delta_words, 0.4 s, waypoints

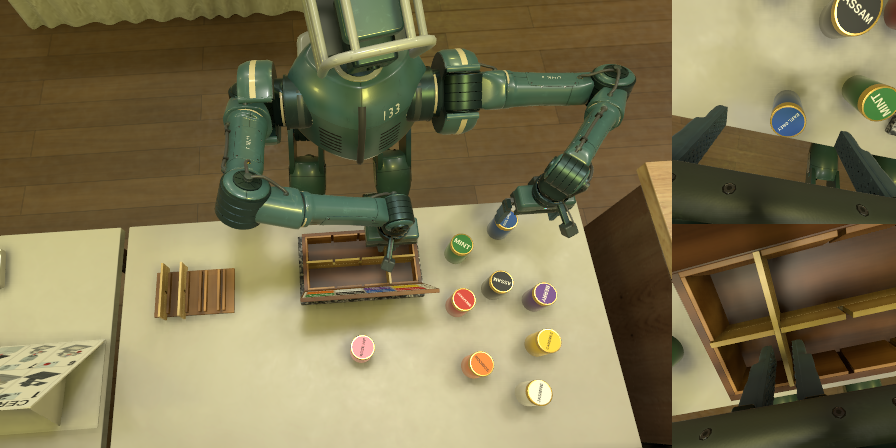R 115 1088 360, 0 100 0, -100 0 -7, 18. L 419 1011 404, 0 100 0, -100 0 -7, 110. Base. Camera 1929, 0 93 36, 100 0 0

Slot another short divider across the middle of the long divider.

R left 76 up 33 near 11 tipaway 0 open 9 L right 0 B500500500
